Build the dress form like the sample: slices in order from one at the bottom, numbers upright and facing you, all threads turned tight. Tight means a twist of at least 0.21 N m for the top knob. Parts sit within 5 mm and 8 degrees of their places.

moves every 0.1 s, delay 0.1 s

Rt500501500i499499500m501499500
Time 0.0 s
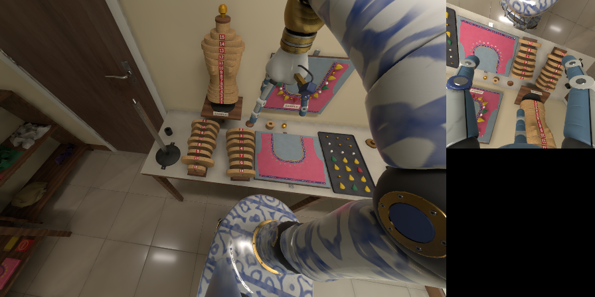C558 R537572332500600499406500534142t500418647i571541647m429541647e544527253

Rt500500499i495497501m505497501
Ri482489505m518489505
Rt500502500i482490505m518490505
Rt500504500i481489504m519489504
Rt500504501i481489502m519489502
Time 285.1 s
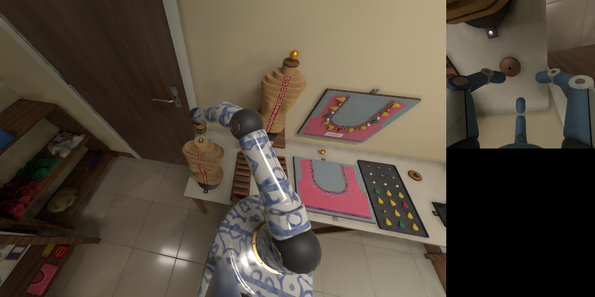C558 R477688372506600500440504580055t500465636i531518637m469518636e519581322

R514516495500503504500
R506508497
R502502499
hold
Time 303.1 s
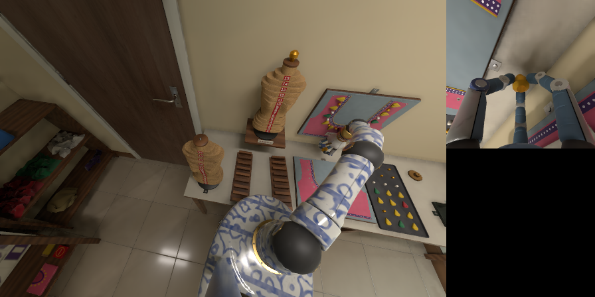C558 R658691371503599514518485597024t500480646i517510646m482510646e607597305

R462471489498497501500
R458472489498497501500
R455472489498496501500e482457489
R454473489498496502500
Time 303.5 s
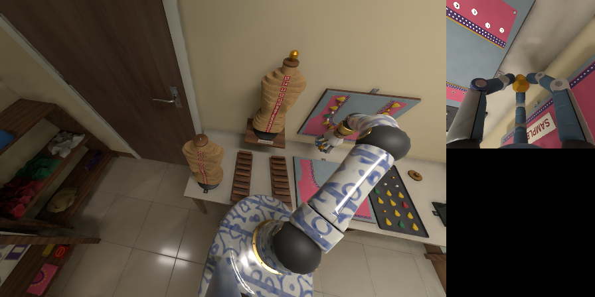C558 R642679367502599512514487598024t500480646i517510646m482511646e600575302

R454474489498496502500
R454475490498496501500
R453476490498496501500
R453475490498496501500
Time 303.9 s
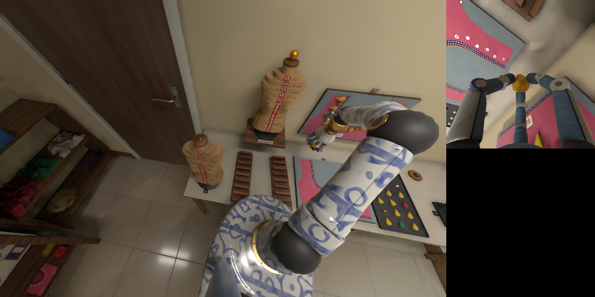C558 R622668362501599511508489599024t500480646i517510646m482511646e591559296

R453475492498496501500
R453475492498496501500
R453476492498496501500
R452475493499496501500
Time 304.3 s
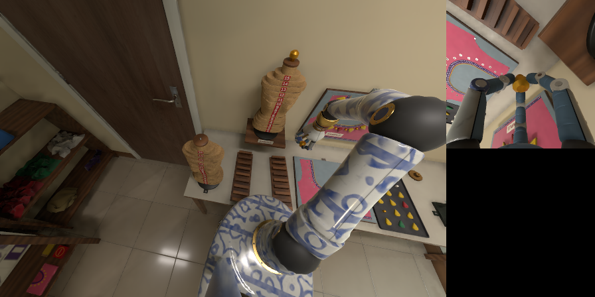C558 R602657357500600508503492600024t500480646i517510646m482511646e579546291

R453475493499496501500
R454475493499496501500
R453475494499496500500
R453476493499496500500
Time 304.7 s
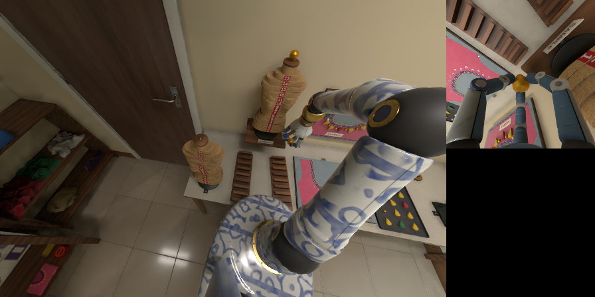C558 R581646354499600508497492600024t500480646i517510646m482511646e567538284

R452475493500496501500
R453475493500496501500
R453476493500496500500
R453477493500497500500
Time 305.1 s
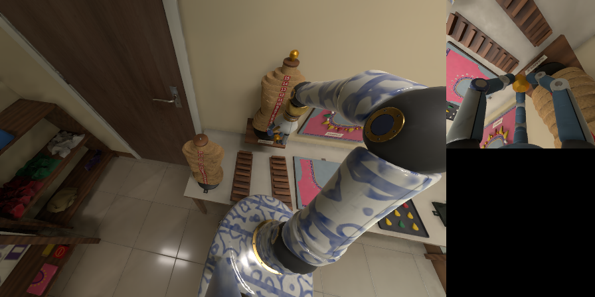C558 R561635351499600508491492599024t500480646i517510646m482511646e557533276

R453476492500497501500
R453476491500496501500
R453477491501496501500
R454477491501496501500
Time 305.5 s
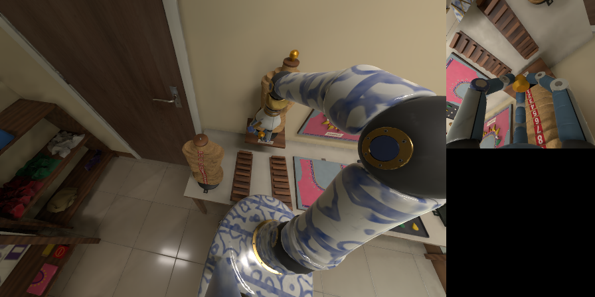C558 R540625347499600508486492599024t500480646i517510646m482511646e550530268

R454477490501496500500
R454478489501497500500
R453477489501497501500
R454478489501496501500
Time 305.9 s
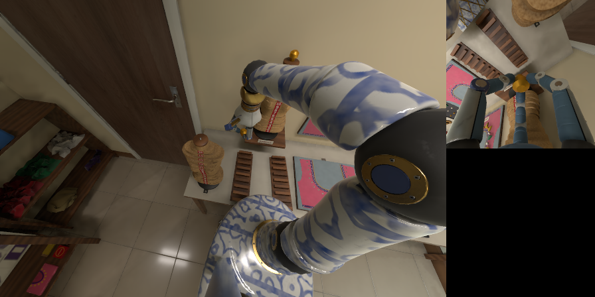C558 R517614342499599511480490597024t500480646i517510646m482511646e545528262

R454478489501496501500
R454478488501496501500
R457478488501496501500
R461480489501496501500
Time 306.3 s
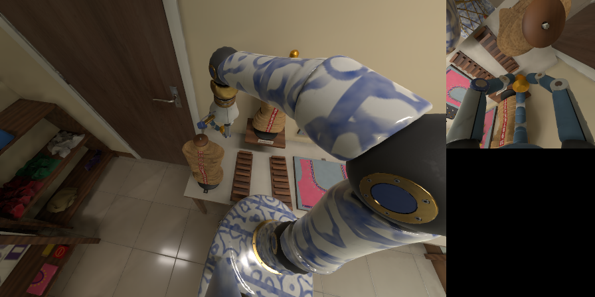C558 R499605338498599512475488596024t500480646i517510646m482511646e542528262

R470485491501497501500
R480491494
R491496497
hold
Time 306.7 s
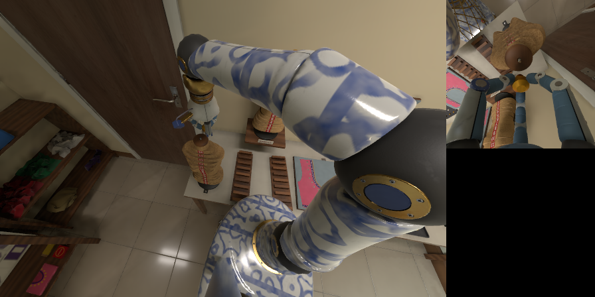C558 R486598334497599513471486595024t500480646i517510646m482511646e541529264

R500499500
R500499500501500501500
hold
R501500500
